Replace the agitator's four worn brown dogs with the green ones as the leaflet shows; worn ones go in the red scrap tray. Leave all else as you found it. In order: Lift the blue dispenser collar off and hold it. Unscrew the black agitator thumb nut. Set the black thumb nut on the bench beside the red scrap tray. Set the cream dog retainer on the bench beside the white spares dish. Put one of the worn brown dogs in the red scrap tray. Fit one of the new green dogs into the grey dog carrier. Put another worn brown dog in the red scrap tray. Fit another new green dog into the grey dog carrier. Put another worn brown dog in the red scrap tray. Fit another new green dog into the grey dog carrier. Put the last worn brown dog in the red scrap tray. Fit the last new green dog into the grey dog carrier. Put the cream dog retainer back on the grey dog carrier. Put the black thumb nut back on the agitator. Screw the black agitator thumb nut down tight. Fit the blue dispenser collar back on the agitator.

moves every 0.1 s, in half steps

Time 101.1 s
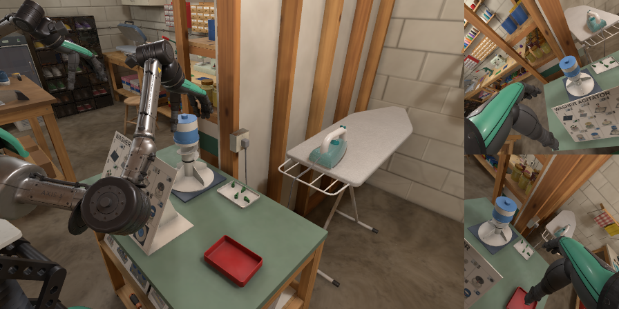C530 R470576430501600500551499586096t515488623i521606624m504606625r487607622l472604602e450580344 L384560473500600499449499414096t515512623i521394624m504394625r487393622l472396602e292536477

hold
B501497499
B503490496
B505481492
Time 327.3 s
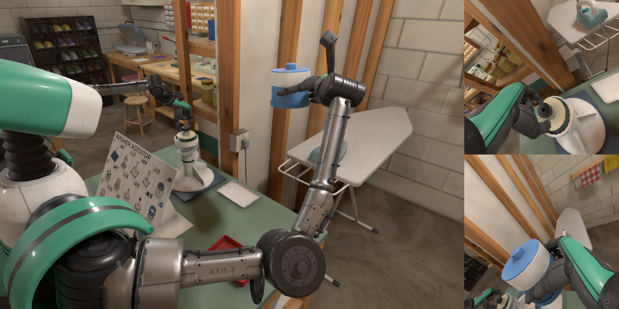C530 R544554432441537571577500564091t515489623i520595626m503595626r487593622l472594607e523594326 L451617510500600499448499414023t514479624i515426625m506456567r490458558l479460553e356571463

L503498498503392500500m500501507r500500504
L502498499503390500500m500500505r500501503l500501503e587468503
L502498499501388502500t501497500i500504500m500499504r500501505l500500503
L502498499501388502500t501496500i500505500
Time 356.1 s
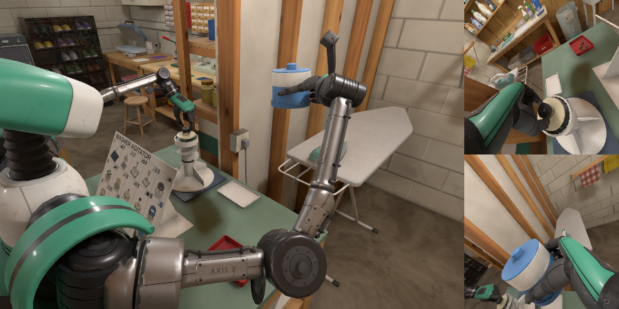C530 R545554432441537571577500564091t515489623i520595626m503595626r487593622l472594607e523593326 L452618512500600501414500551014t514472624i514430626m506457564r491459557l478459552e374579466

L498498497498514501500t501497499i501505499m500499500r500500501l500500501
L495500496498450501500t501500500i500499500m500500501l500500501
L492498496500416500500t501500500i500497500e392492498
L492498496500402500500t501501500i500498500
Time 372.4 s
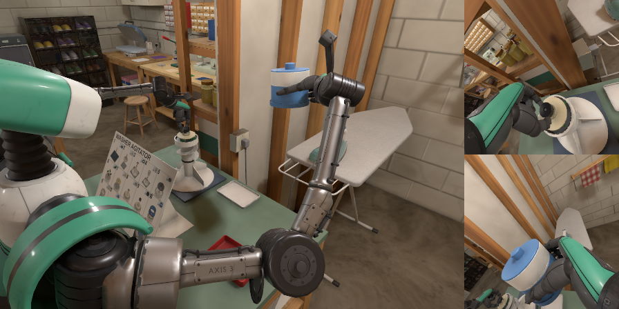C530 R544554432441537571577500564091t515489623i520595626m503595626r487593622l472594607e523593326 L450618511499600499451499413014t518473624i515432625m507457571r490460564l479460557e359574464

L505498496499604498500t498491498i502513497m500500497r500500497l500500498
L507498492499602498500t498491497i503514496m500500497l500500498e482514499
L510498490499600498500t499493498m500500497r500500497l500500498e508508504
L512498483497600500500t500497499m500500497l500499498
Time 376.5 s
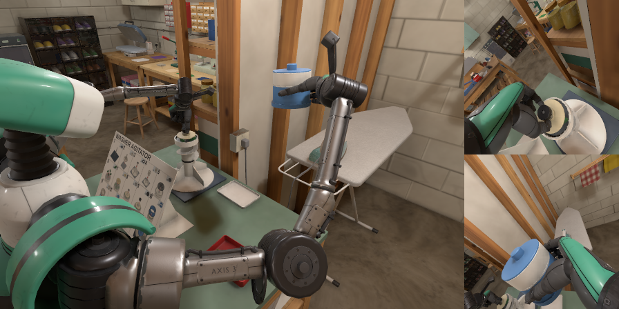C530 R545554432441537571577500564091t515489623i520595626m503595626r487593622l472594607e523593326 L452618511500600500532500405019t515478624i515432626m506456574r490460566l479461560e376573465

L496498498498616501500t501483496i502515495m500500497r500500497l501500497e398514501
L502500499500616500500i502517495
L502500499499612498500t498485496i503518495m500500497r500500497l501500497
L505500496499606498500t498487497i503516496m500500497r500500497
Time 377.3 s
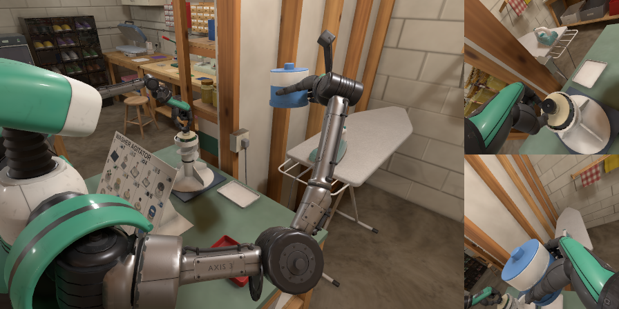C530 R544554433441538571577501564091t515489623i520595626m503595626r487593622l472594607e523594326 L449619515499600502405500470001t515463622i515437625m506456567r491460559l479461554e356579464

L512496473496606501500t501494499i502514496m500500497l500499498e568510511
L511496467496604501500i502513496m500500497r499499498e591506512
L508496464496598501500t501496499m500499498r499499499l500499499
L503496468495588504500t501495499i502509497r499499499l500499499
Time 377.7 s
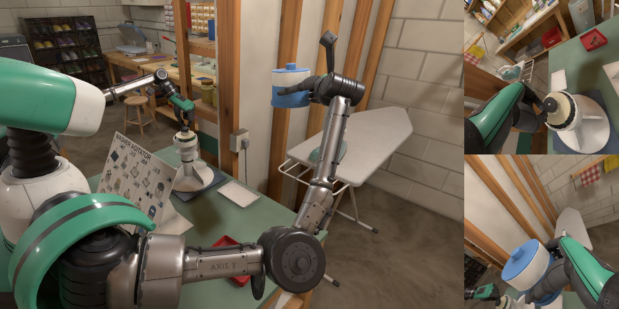C530 R545554434441537571577501564091t515489623i520595626m503595626r487593622l472594607e523593326 L451619515501600502406500533000t516459621i517446623m506456564r490459557l479460552e374580466

L500496470495560504500i501506498m500499499
L498498474r500499499l500499499
Lt501491497i501504499r500499499
Li501504499
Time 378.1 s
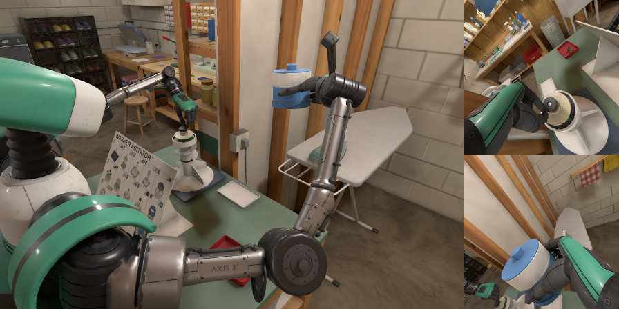C530 R545554433441537571577501564091t515489623i520595626m503595626r487593622l472594607e523593326 L452618514501600501422500562000t516461622i517451622m506455563r490458556l478458551e386580465

hold
Lt501490497i501505498
L497494492500500500500i501506498
Li501505498
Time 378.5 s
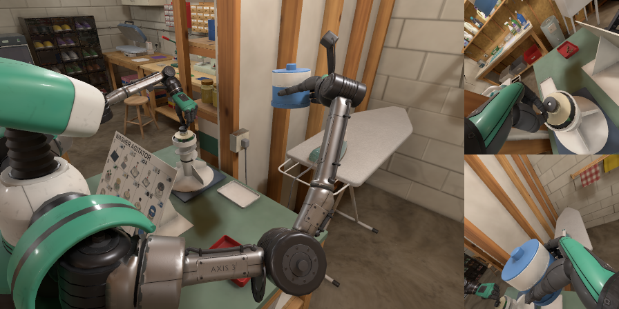C530 R545554433441537571577501564091t515489623i520595626m503595626r487593622l472594607e523593326 L452618514501600501421501562000t515460622i517450623m506455563r490457556l478458551e387579465

hold
Li502508497
Li502507497
Lt501496498i501503499m500499499r500499499l500500499
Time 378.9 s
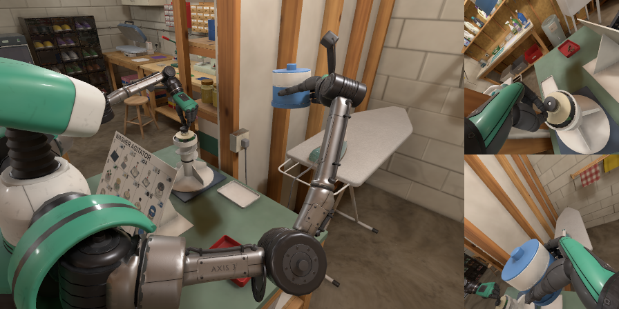C530 R545554433441537571577501564091t515489623i520595626m503595626r487593622l472594607e523593326 L453618515502600501421500561000t515459622i517449623m506455563r490457556l478458551e387579465

Lt500504500i500496501
Lm500500502r500500501l501501501
Lm500501504r500501503l501501503
Lt501497499i501501499m500502505r500502504l501501504
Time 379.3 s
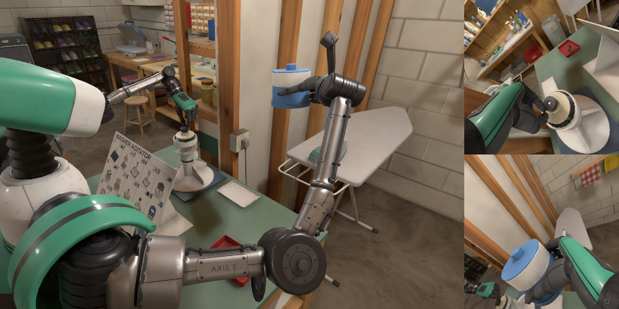C530 R545554433441537571577501564091t515489623i520595626m503595626r487593622l472594607e523593326 L453618515502600502421500561000t515463622i517446624m506455564r490457556l478459551e387579465

Lt501490497i502508497m500501502r500501502l500500502
Lt501488496i502509496m500500499r500500499l500500499
Lt501490497r500499498l500499498
Lt500498500i500502500m500500497r500499497
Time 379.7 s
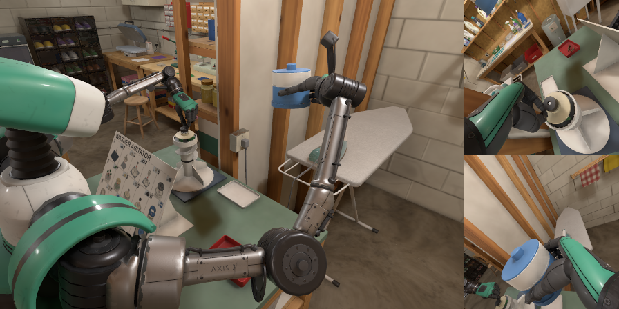C530 R545554433441537571577501564091t515489623i520595626m503595626r487593622l472594607e523593326 L453618515502600502421500561000t516459621i517448623m506456565r490458558l478459553e387579465

Lt500504502i500496502m500499498l500499499
Lt500504501m500500501r500500501l501500501
Lm500500503r500501503l501501502
Lt500497499i501502499m500501504l501501503
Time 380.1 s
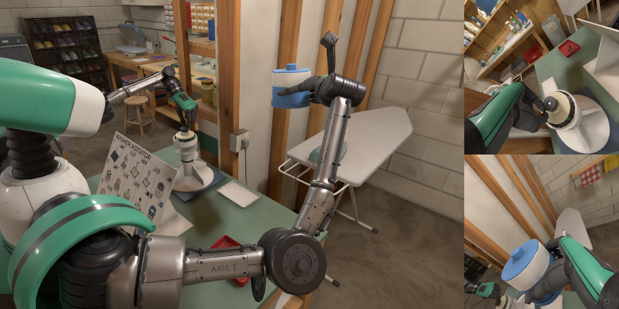C530 R545554433441537571577501564091t515489623i520595626m503595626r487593622l472594607e523593326 L453618515502600502421500561000t515462623i516446625m507455564r490458557l478458552e387579465

Lt501490497i502508497m500500501l500501501
Lt501488496i502509495m500500499r500499499l500500499
Lt501492498i502507497m500500497r500499498l500499498
Lt500502501i500497501m500500497r500499497l500499498
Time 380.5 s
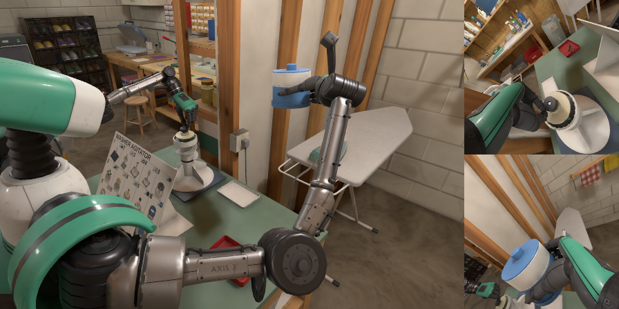C530 R545554433441537571577501564091t515489623i520595626m503595626r487593622l472594607e523593326 L453618515502600502421500561000t516458622i517448623m507456565r490458558l478459552e387579465

Lt500504501i500496501m500500499r500500499
Lm500500501r500500501l501501501
Lt500501500i500499500m500500503r500501503l501501502
Lt500494498i501504499
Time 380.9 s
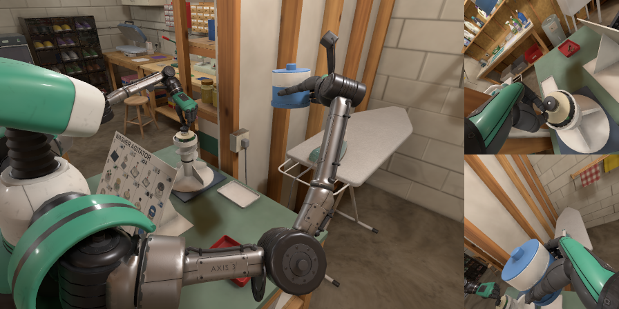C530 R545554433441537571577501564091t515489623i520595626m503595626r487593622l472594607e523593326 L453618515502600502421500561000t515462623i516446624m507456565r490458558l479459553e387579465

Lt501488496i502509496m499500500r499500500
Lm500500498r499499498l500499499
Lt501493498i502506498m500500497l500499498
Lt500503501i500497501m500500497r500499497
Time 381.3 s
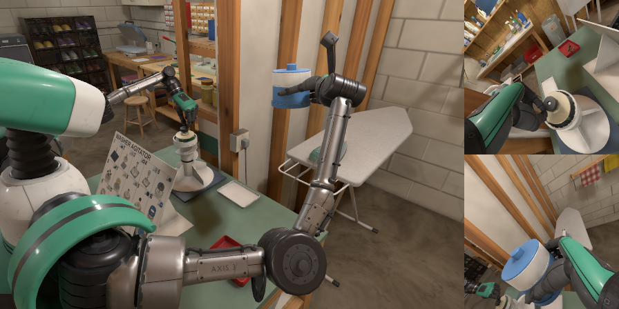C530 R545554433441537571577501564091t515489623i520595626m503595626r487593622l472594607e523593326 L453618515502600502421500561000t515458622i517448623m506456565r490458558l478459553e387579465

Lt500504501i500496502m500500499r500500499
Li500496501m500500502r500501501l500501501
Lt500500499i500499500m500500504r500501503l501501502
L494494482t501493497i502505497m500500503
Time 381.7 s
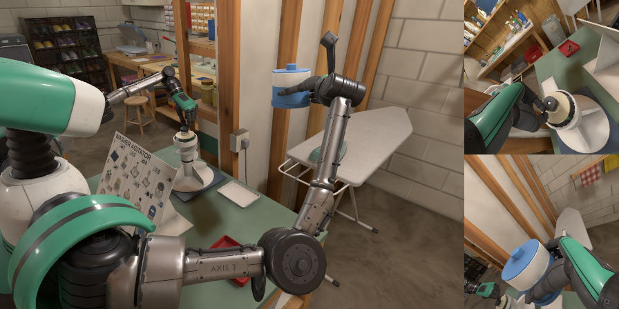C530 R545554433441537571577501564091t515489623i520595626m503595626r487593622l472594607e523593326 L453618515502600502421500561000t515461623i516445624m507456565r490458557l478459552e387579465

L495494484498502504500t501489496i502509496m500500499r500499500l501500500
L496492485496502505500t501492497i502506497m500500499
L494492485t500503501i500495501m500500502r500501501l500500501
Lt500518503i499481503m500499504r500502504l501502503
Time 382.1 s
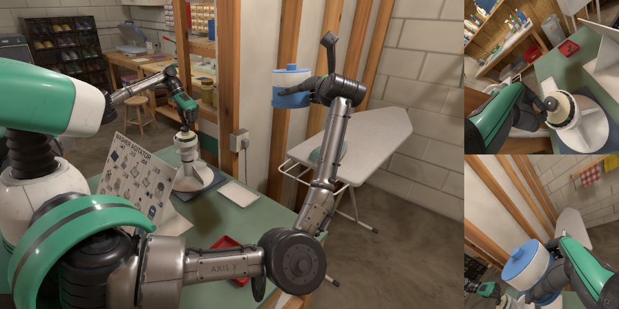C530 R545554433441537571577501564091t515489623i520595626m503595626r487593622l472594607e523593326 L453619516500600501421500561000t516458621i517446623m507456566r490458559l479459553e390579464

Lt499525503i498474503m500500505r500503505l500501506
Li498473503
Li499474501m500500502r500501503l500500503
Lt500504500i500475501m500500502r500500502l500500502
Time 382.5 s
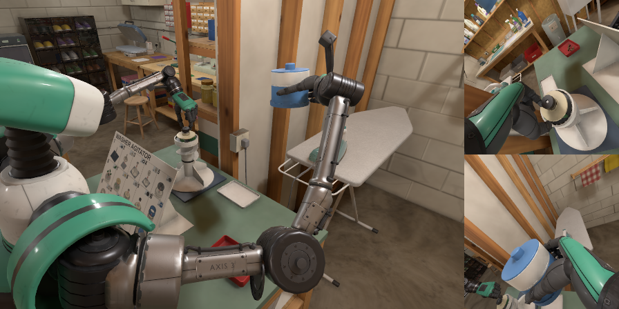C530 R544554433441537571577501564091t515489623i520595626m503595626r487593622l472594607e523593326 L452618516500600500421500561028t515482624i514423626m507456571r490461564l479460559e390579464

Li501491499
Li500504500m500501503r500499501
Lt500499500i500509500r500499501
Li500508500
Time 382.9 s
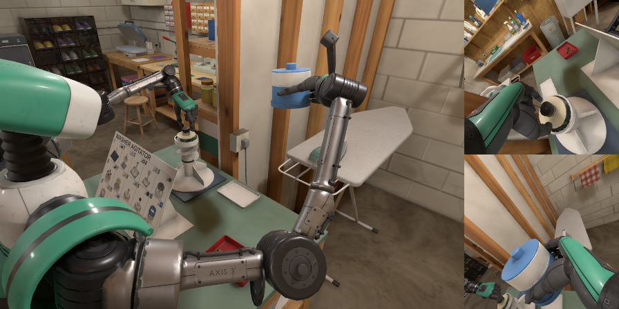C530 R545554431441537571577500564091t515489623i520595626m503595626r487593622l472594607e523593326 L452617513500600500422500562031t515483624i515418626m507456574r490460565l478461560e389579464

Li500505500
hold
Li500502500
hold
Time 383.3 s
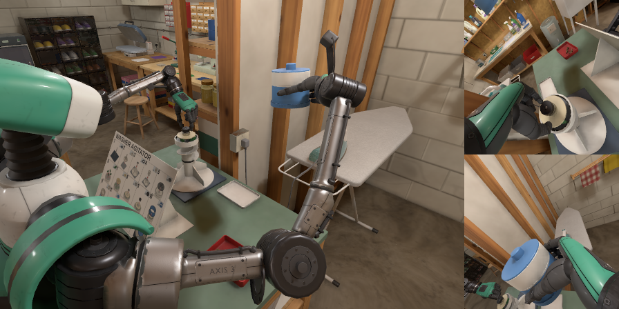C530 R545554432441537571577500564091t515489623i520595626m503595626r487593622l472594607e523593326 L452617513500600500422500562027t515482624i515423626m507456574r490460566l478461560e390579464

L499498498
Li500501500
hold
L500498497
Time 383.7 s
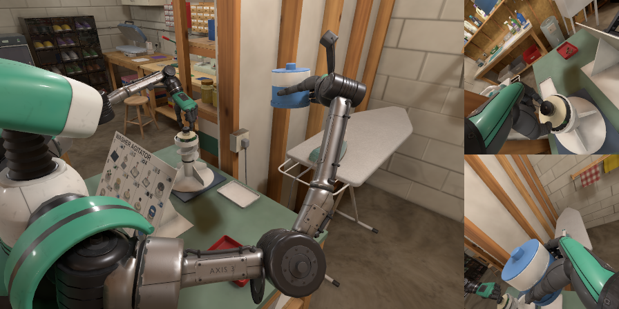C530 R545554432441537571577500564091t515489623i520595626m503595626r487593622l472594607e523593326 L452617513500600500421500562027t515482624i515424626m507456574r490460566l478461560e389579464

hold
hold
L501502494
L500506487t500499500i500503500
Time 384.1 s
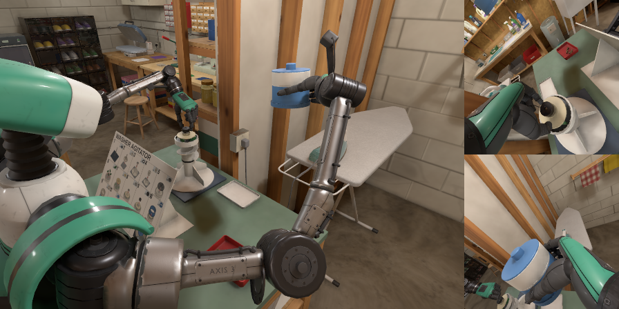C530 R545554432441537571577500564091t515489623i520595626m503595626r487593622l472594607e523593326 L452617513500600500421500562026t515482624i515424626m507456574r490460566l478461560e388579465

L500506487t500497500i500505499
L500502493499498498500t500499500i500502500
L499498498500472500500t500499500
L498498501500436500500i500499500
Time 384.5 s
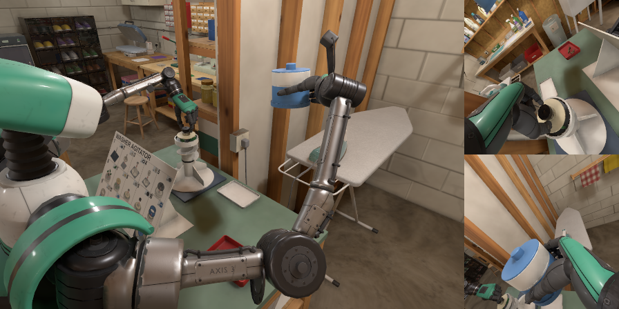C530 R545554432441537571577500564091t515489623i520595626m503595626r487593622l472594607e523593326 L453618511499600500417499555024t515480624i515427626m507456574r490460566l478461560e381581466

L496498501502414499500
L494498499502404499500e394494494
L496498498500400497500
L498498497500400497500
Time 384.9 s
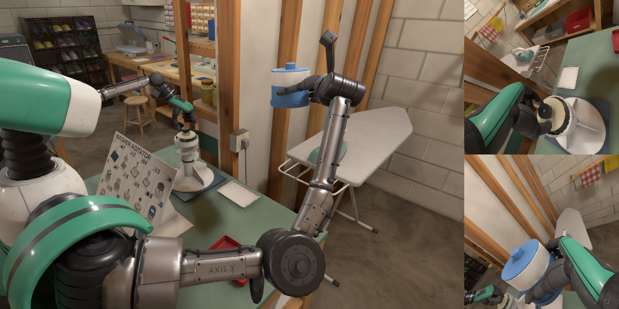C530 R544553432441537571577500564091t515489623i520595626m503595626r487593622l472594607e523593326 L452618511499600500401499490023t515480624i515427625m507456574r490460566l478461560e360580465

L500500497502400499500t500495500i500504500
L500498497502400499500i500505500e482482496
L500496500502426499500t500495500
L500498500502500499500t500496500i499500500
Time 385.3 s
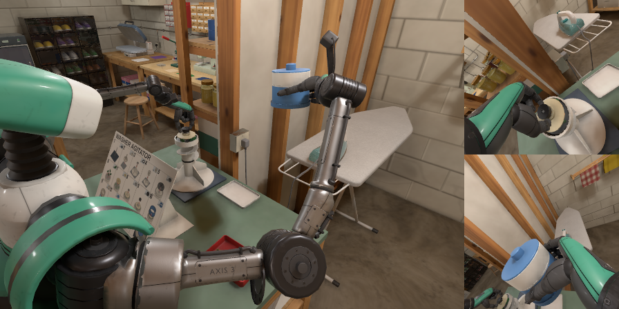C530 R545554432441537571577500564091t515489623i520595626m503595626r487593622l472594607e523594326 L452618511500600499429500430018t515476625i515429626m507456574r490460566l478461560e355577464

L500500500500566500500t500497499i500503499
L498500501500594500500t501491498i501509498m500500498r500500498l501500498
L501498502500600500500t501487496i502515496m500500497r500500497
L503498500500602500500t500486496i502517496l501500497e557506510
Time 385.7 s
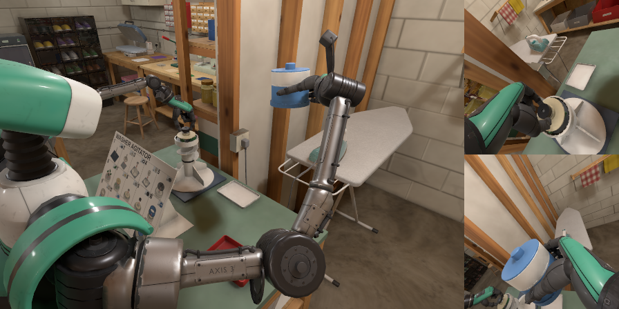C530 R544554432441537571577500564091t515489623i520595626m503595626r487593622l472594607e523593326 L452618511499600500402499482016t517474624i514430625m507456573r490460564l479461558e358580465

L503498498499602498500t498489497i502514497m500500497r500500497
L502498496499598498500t496491498i502513497m500500497r500500497l501500497
L503498498500592500500t493489497i502513497m500500497
L502498499500566500500t491487497i503515496m500500497r500500497l500500498
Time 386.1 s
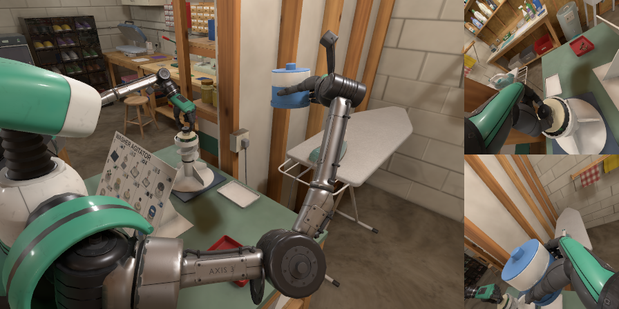C530 R544554432441537571577500564091t515489623i520595626m503595626r487593622l472594607e523593326 L452618511500600500414500551015t523474624i515432625m507456569r490460561l479460555e378581466

L501498502500530500500t490486496i503515496m500500497l500500498
Lt488486496m500500497r500499497l500500498
Lt487486496m500500497l500499498
Lt494487496
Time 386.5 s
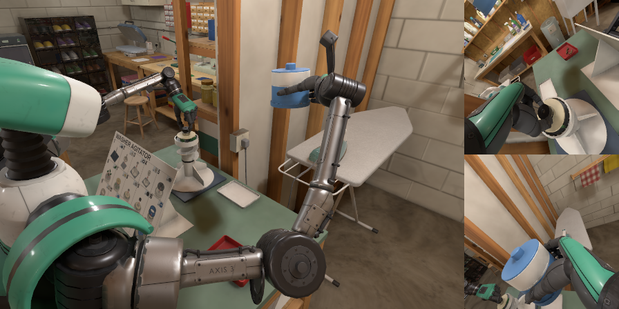C530 R544554432441537571577500564091t515489623i520595626m503595626r487593622l472594607e523593326 L452618511501600500422501562015t520474624i515432625m507456565r490460558l479460553e384580465

Lt496494499i501507499m500500499
Lt501500500i500501500m500500502r500501501l500501501
Lt501501500i500499500m500500502l500501501
Lt500501500i500498500
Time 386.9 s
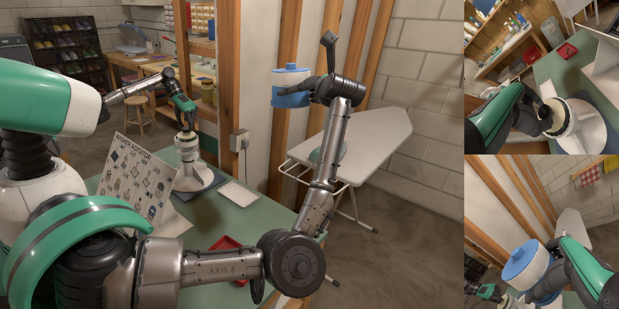C530 R545554432441537571577500564091t515489623i520595626m503595626r487593622l472594607e523593326 L452618511500600500422500562017t521476624i515431625m507456566r491460558l478460553e385580465

Lt499502500i500498500
Lt499503500i500497500
Lt497507500i500495500m500500503r500500503l500500502
Lt496505500i500495500m500500505l500500503
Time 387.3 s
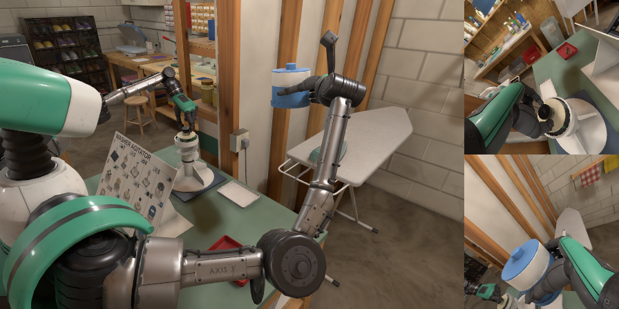C530 R545554432441537571577500564091t515489623i520595626m503595626r487593622l472594607e523593326 L452618511500600500422500562022t520479624i515427625m507456567r491460559l478460554e385580465

Lm499500506r500501503l500500503
Lt497501500m499500505r500500502l500500503
Lr500500502
Lr500500502
Lm500500501r500500502l501500502
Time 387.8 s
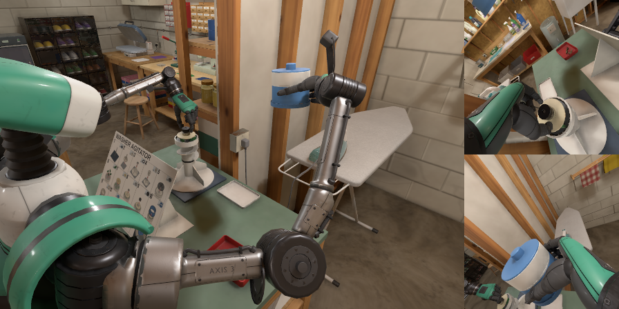C530 R545554432441537571577500564091t515489623i520595626m503595626r487593622l472594607e523593326 L452618511500600500422500562028t516483624i515424625m506456573r491461563l478461558e385580465

hold
Lr500499501
Lr500499501
hold
Lr499500501
hold
L500500500
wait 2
R497500500
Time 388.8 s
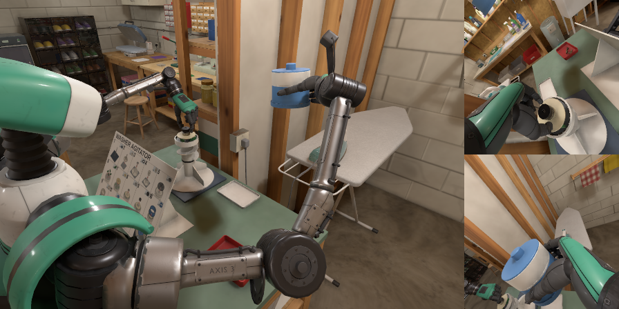C530 R545554432441537571577500564091t515489623i520595626m503595626r487593622l472594607e523593326 L453618511500600500422500562028t516483624i515424625m506457574r490460566l479461560e385580465

R487504510 L499488498
R474512522 L497478500
R459520535 L498470501
R448528544 L496468501
